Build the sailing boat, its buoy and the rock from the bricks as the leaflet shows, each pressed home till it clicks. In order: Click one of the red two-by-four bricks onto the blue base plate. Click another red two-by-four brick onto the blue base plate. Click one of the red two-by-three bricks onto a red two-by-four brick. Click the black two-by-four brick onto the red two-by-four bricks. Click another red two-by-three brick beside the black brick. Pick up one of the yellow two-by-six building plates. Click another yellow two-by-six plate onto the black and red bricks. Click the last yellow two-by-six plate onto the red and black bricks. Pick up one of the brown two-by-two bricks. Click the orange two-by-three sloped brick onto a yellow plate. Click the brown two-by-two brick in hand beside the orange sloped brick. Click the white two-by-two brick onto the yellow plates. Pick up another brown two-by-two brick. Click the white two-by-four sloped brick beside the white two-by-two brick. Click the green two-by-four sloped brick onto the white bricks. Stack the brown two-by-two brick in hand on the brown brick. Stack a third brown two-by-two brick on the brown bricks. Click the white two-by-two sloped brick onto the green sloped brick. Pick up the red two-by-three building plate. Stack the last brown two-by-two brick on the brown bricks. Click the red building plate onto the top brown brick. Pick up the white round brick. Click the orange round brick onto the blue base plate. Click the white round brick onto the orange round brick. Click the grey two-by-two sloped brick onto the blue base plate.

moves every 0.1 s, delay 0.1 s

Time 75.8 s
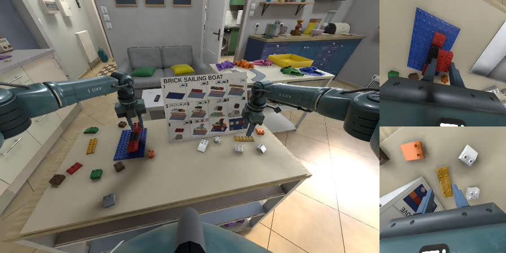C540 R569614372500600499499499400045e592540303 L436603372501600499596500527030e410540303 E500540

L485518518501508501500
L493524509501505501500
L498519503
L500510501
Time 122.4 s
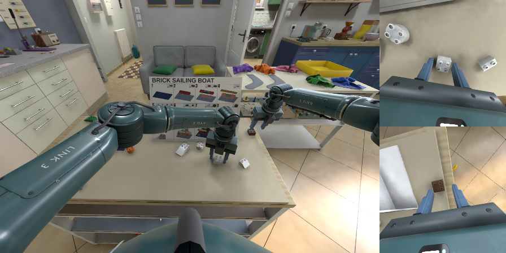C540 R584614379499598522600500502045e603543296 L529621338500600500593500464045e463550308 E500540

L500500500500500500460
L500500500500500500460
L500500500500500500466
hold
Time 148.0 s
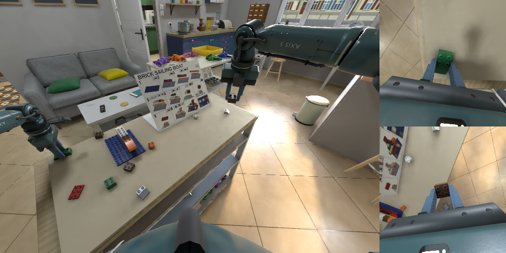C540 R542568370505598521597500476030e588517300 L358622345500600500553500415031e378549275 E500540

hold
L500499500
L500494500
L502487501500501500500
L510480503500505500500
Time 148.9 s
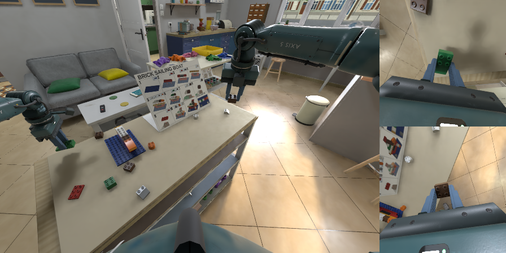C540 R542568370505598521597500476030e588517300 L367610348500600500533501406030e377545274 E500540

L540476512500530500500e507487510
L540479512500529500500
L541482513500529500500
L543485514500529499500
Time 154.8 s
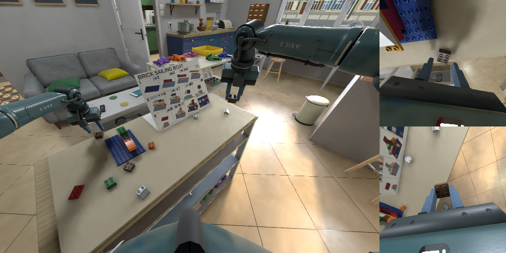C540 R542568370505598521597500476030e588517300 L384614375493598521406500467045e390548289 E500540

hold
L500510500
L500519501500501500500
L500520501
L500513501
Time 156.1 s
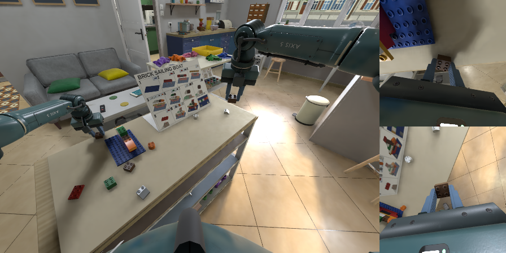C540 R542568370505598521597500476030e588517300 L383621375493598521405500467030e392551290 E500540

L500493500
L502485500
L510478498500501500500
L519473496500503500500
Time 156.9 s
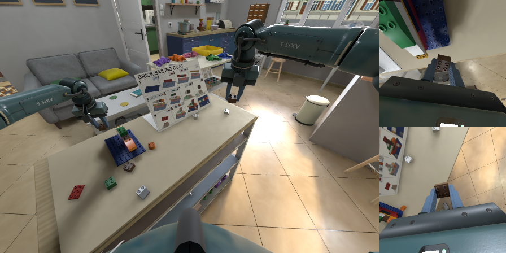C540 R542568370505598521597500476030e588517300 L398603372495598521402500478030e387544287 E500540

L542470491500510500500
L543471491499510500500
L546474491499511499500
L547478491500511499500
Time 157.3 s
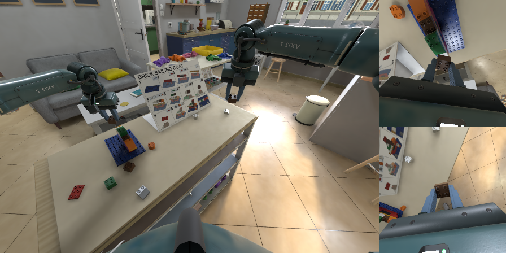C540 R542568370505598521597500476030e587517300 L420589368499598522400500496030e389536288 E500540

L548481490500510500500
L549484490499510500500
L551488490499511500500
L551491490500511500500e518492513
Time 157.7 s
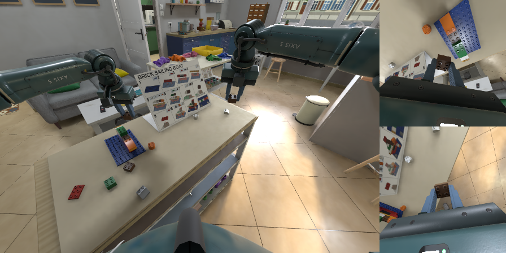C540 R542568370505598521597500476030e587517300 L439582364502598521400500510030e393533291 E500540

L549493490500509500500e520490513
L544494491500507499500
L532496493500505499500
L520498496
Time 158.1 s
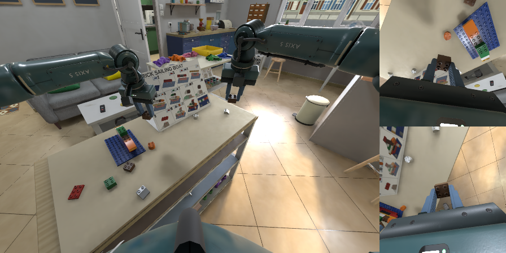C540 R542568370505598521597500476030e587517300 L459579360505598521403500522030e401530297 E500540

L509499498
hold
hold
hold
L500500500 B500499502
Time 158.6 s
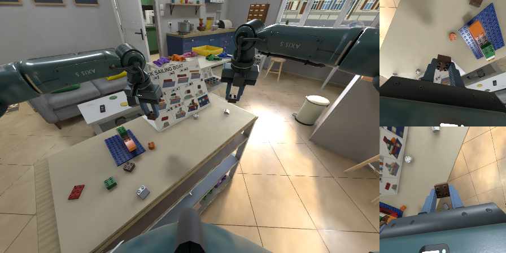C540 R542568370505598521597500476030e588517300 L463579359505598521403500523030e403530299 E500540

B501497509
B502494519
B503490530
B505486540
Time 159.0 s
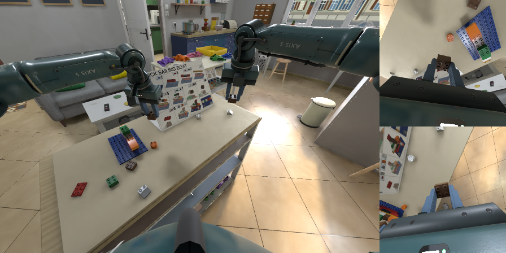C540 R542568370505598521597500476030e588517299 L463579359505598521403500523030e404530300 E500540

B506483548
B507481556
B507480563
B508478569
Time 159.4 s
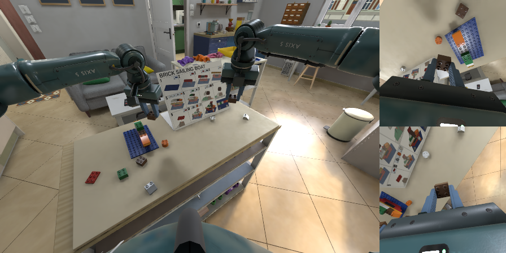C540 R542568370505598521597500476030e588517298 L463579359505598521403500523030e404530301 E500540

B509476573
B510474576
B510474578
B510474579
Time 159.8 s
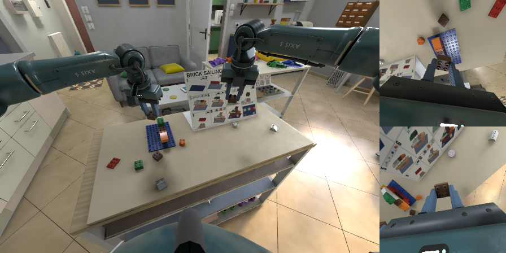C540 R542568370505598521597500476030e587517300 L463579359505598521403500523030e403530298 E500540

B510474578
B509475576
B509476573
B508477568
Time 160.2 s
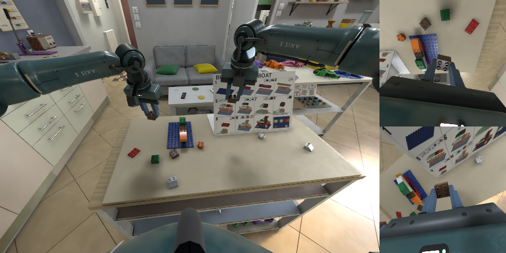C540 R542568370505598521597500476030e587517300 L463579359505598521403500523030e403530299 E500540

B508479562
B507482555
B505485547
B504488538
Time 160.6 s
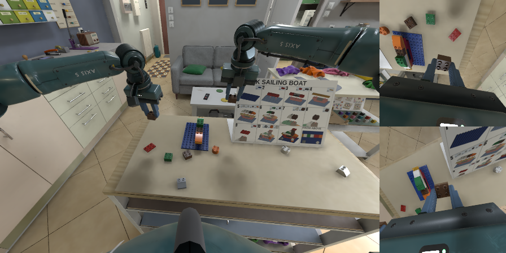C540 R542568370505598521597500476030e588517298 L463579359505598521403500523030e404530300 E500540

B503490528
B502493518
B501497508
hold
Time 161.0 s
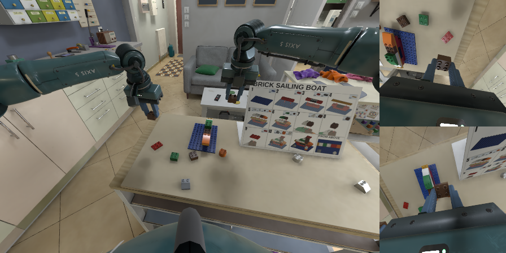C540 R542568370505598521597500476030e587517300 L463579359505598521403500523030e403530299 E500540

hold
hold
E499500
E486500
E460500
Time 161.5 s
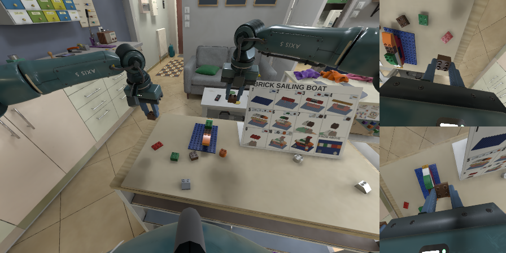C540 R542568370505598521597500476030e587517300 L463579359505598521403500523030e403530299 E500540

E432500
E418500
E426500
E452500
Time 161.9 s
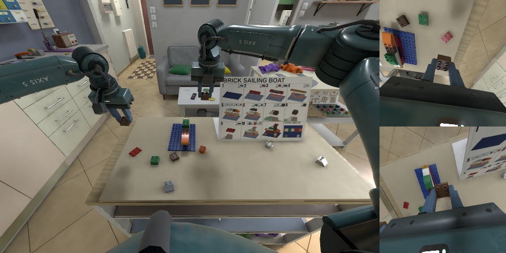C540 R508568376500598522600500499030e569517318 L433579347500598522400500500030e390530274 E487540

hold
hold
hold
hold
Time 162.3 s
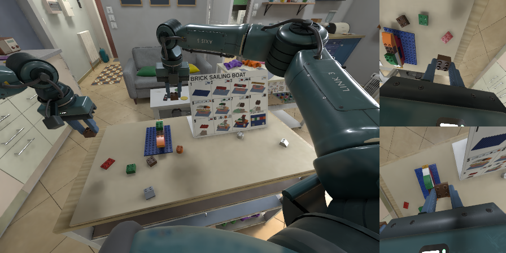C540 R484568375496598521599500516030e553517328 L415579335497598522401500484030e384530256 E477540

hold
hold
R497506497
R492513492
R486523486
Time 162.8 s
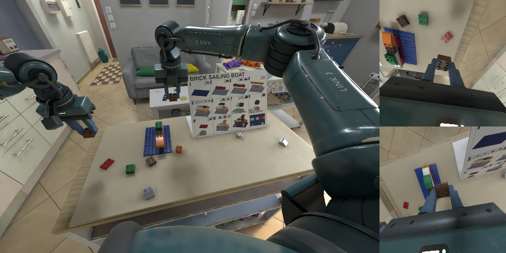C540 R482571373496598521599500516030e552518329 L414579334497598522401500484030e383530255 E477540

R481531481500499500500
R478536479
R478537478500499500500
R479537479
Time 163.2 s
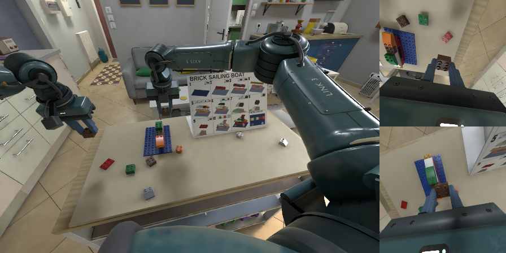C540 R473586364496598522598500518030e546523330 L414579334497598522401500484030e384530255 E477540

R480535481500499500500
R485530488
R492523496
R497515500
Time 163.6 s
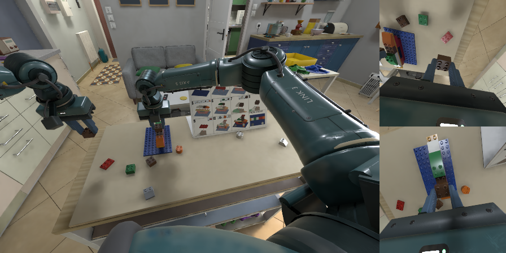C540 R467598359496598522598500519030e541528331 L414579334497598522401500484030e384530255 E477540

R500508500
R500503500
hold
hold
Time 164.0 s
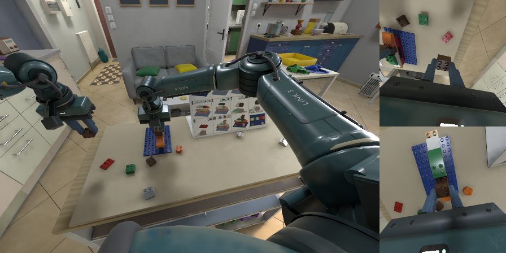C540 R466601359496598522598500518030e540531331 L414579334497598522401500484030e384530255 E477540

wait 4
R499503505
R498506510
R499506509
R499504505501500500500
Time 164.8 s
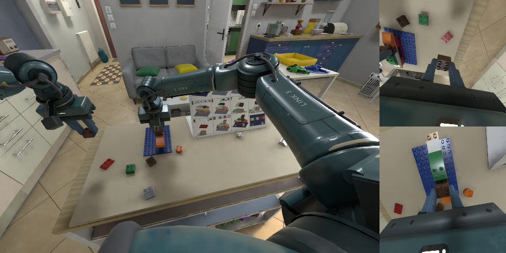C540 R466603362496598521598500518030e539532331 L414579334497598522401500484030e384530255 E477540

R500504502
R500506500
hold
hold
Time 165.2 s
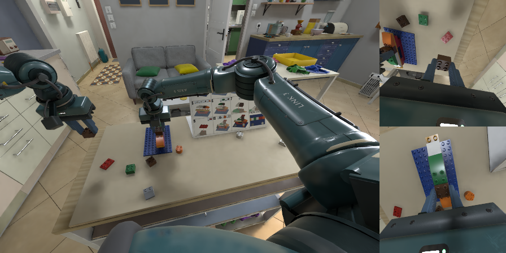C540 R466605362496597522598500518030e539533331 L414579334497598522401500484030e384530255 E477540

R500507500
R500512501
R500512501
hold
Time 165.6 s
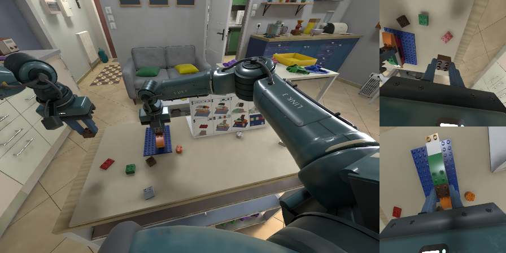C540 R465605363496597523598500519030e538534332 L414579335496598522401500484030e383530256 E477540

hold
R501505500
R501501500499500500510
R501500500
R500498500500500500500
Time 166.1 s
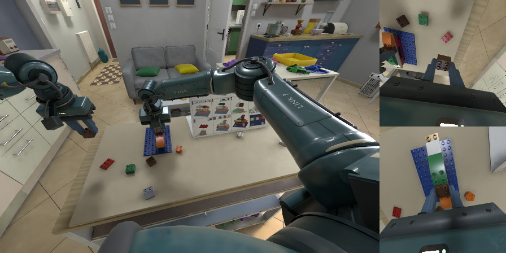C540 R466606362496598522598500519040e539533331 L414579334497598521401500484030e384530255 E477540

hold
hold
hold
R500491500
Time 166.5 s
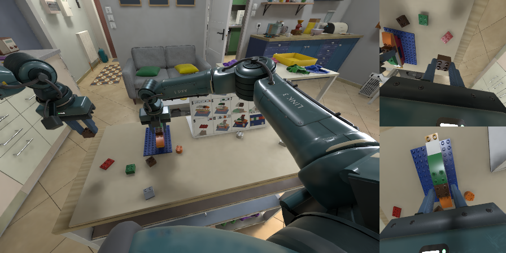C540 R466605362496597522598500519040e539533331 L414579334497598522401500484030e384530255 E477540

R501482500500501500500e502486498
R508474501500504500500e509482498
R517473502499508500505 L501500500
R531481504498517500500 L507501504
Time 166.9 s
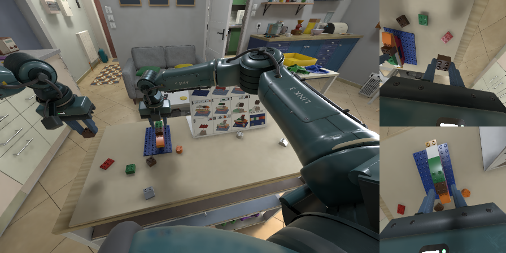C540 R468597363497597522599500514042e540529331 L414579334497598522401500484030e384530255 E477540

R541492505497525500500 L514503508
R545500506497529500500 L525506514
R545504506497530500500 L535508520500499500500
R547506506497529500500 L540509523
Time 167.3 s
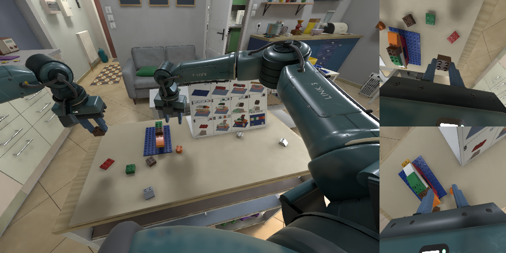C540 R486593365504598518597501477045e552525331 L423581339497598521401500483030e387530260 E477540

R549507506497527500500 L541509523
R551507506498524501500 L542510523501499500500
R551507507499520501500e537501492 L542509524
R552507507499518501500e536501490 L542509524
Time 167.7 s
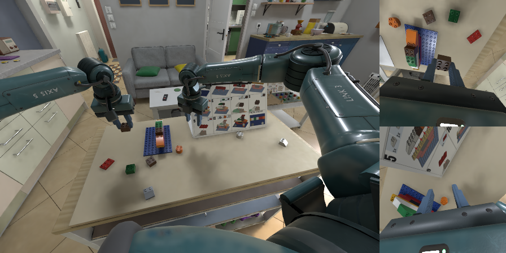C540 R510597368509599512579501439045e571527328 L443585351496598521402500482030e405532276 E477540

R552508507498518501500 L541509523
R552508507498519501500 L540511523501499500500
R551507507499519501500 L536511521
R552507507499518501500 L527513515
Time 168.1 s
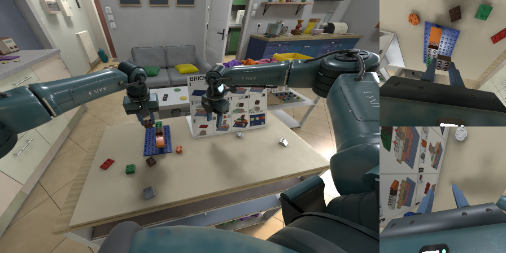C540 R530600371509599508561500421045e583529324 L459589360496598521402500481030e419535283 E477540

R552507507499518501500 L517513510
R551507507499519501500 L507511505
R551507506499520501500e522506485 L502507501500500500500
R552507504499521501500e522505483 L500503500
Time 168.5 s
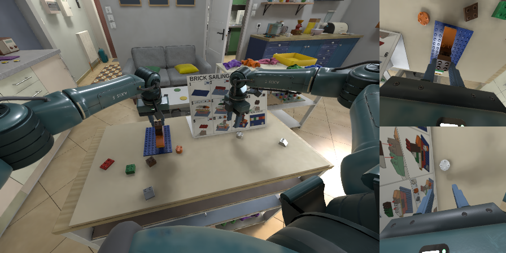C540 R556603374509600503533500405045e598533316 L465595363496598522402500481030e430539286 E477540

R552506502500522502500e522506482
R551507499500525502500
R550507496500528502500
R547507494500530502500
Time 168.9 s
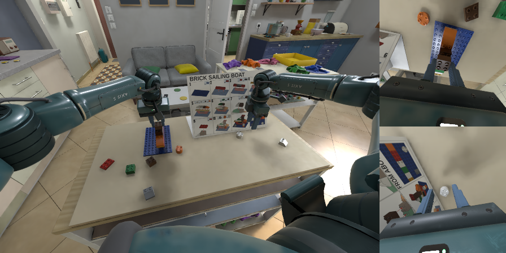C540 R576606374507600500501500400045e606535310 L465595363496598522402500481030e430539286 E477540

R543506492500530503500
R541506489500530503500
R541506486501530502500
R542507484501528502500
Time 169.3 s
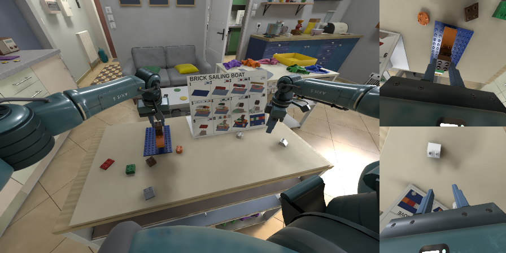C540 R595609370502600499456500410045e614539301 L465595363496598522402500481030e430539286 E477540

R541508484501524502500
R534511487501515501500
R524512491501506500500
R512510495
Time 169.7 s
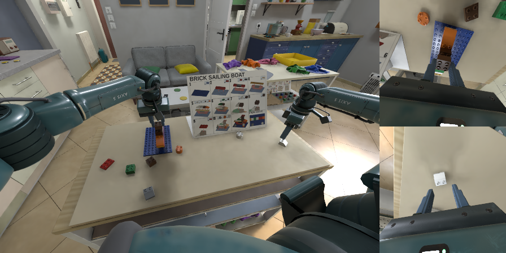C540 R612613363499600500431500428045e620543289 L465595363496598522402500481030e430539286 E477540

R504507498
R500504500
hold
hold
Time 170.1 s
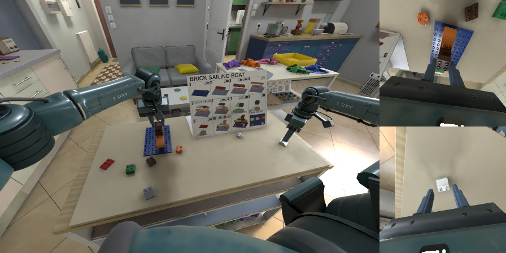C540 R613615363500600500431500427045e620544289 L465595363496598522402500481030e430539286 E477540

R500499500500501500500
hold
hold
hold
L499504500
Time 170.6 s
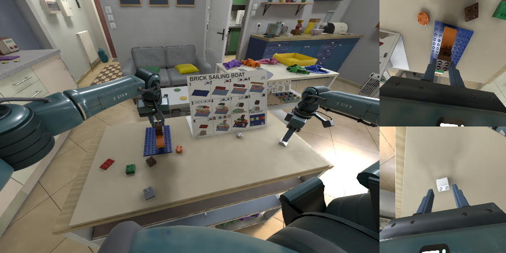C540 R613615363500600500431500428045e620544289 L465595363496598522402500481030e430539286 E477540

L498507500501501501500
L498507500
L499505500500500500500
L500505500
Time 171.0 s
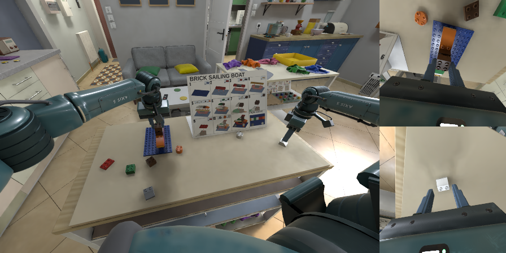C540 R613615363500600500431500428045e620544289 L464597363495597522402500482030e430540286 E477540

L500505500
hold
L500503500
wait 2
L500508500
L500513501
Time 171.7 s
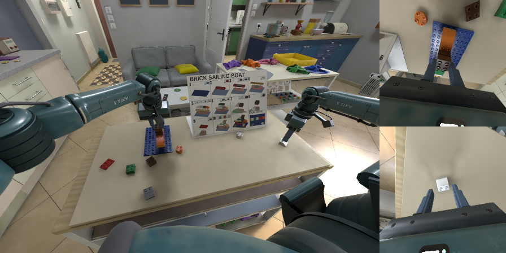C540 R613615363500600501431500428045e620544289 L464598363496597522402500481030e430540286 E477540

L500512501
hold
hold
R499512501499499500500
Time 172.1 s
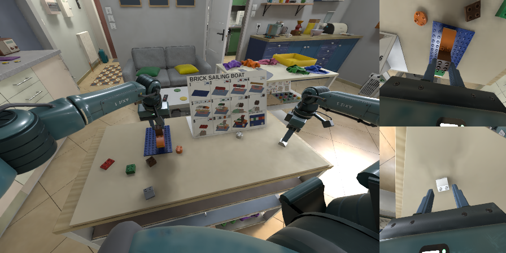C540 R613615363500600501431500428045e620544290 L464599364496597523402500481030e430541287 E477540

R499521500 L500510500
R500521500 L500506500
R500515500500500499460 L500501500500500500510
R500508500500500499460 L500500499
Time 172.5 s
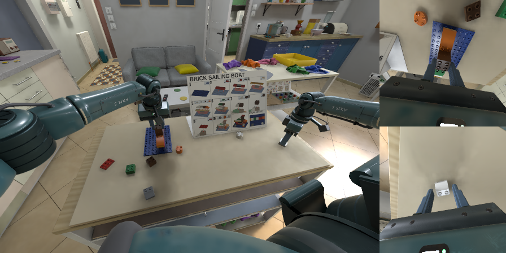C540 R613622362500600500431500427045e619544292 L464599364496597522402500481030e429541286 E477540

R500502500500500500460
hold
hold
hold
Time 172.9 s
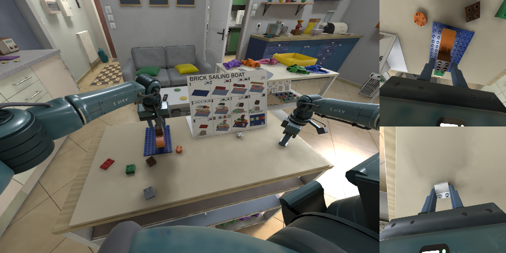C540 R613624362500600500431500427030e619544292 L464599363496597522402500481040e429541286 E477540

R500499500 L500499500
R500491500 L500492500
R497481500500499500500 L499485500499499500500
R488471501500494500500 L492480496499492500500
R476467502500488500500 L485479493499484500505
